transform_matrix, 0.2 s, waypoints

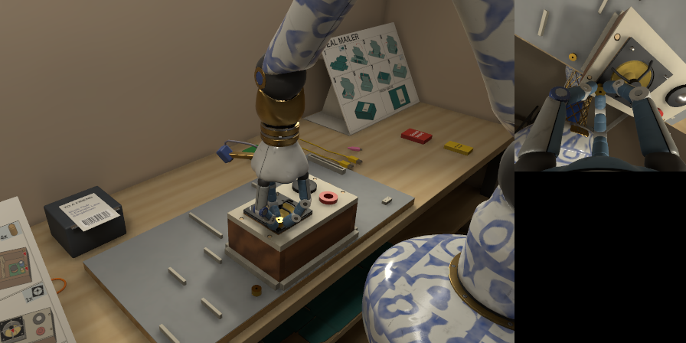R 405 86 140, -1 -1 -100, 8 -100 1, 12, tips 0 -14 147, 12 7 146, -12 7 147. Base. Camera -30 545 584, 64 -60 -49, -68 -73 0
matrix: 0.997 0.081 -0.009 0.405 0.081 -0.997 -0.007 0.086 -0.009 0.006 -1.000 0.140; gripper: 0.012; thumb: 0.000 -0.014 0.147; index: 0.012 0.007 0.146; middle: -0.012 0.007 0.147
base: 0.000 0.000 0.000

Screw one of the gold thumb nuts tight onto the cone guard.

matrix: 0.930 -0.368 -0.008 0.404 -0.368 -0.930 -0.011 0.085 -0.004 0.013 -1.000 0.140; gripper: 0.000; thumb: 0.000 -0.002 0.141; index: -0.001 0.001 0.139; middle: 0.001 -0.004 0.138
